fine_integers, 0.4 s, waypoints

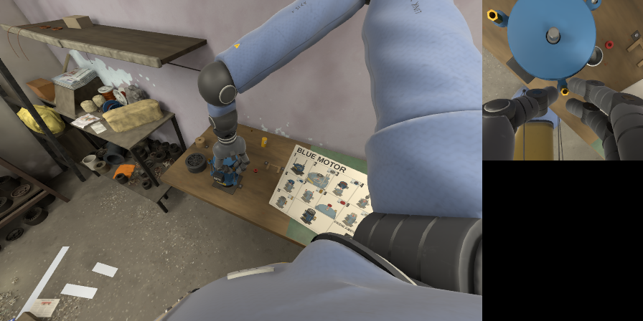R 524 -139 190, 8 -9 -99, -1 -100 9, 10, tips 0 -17 176, 15 16 178, -15 15 178. Base. Head -20 49. Camera 130 -31 712, 61 -22 -76, -34 -94 0
52359,-13900,19043,30453,-69,1158,999,0,-1694,17620,1517,1575,17784,-1517,1535,17755,0,0,0,-3446,8545

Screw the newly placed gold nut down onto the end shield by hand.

53024,-14030,18896,31384,-2384,199,1128,0,-1707,17619,1517,1607,17772,-1517,1577,17770,0,4,0,-3432,8529
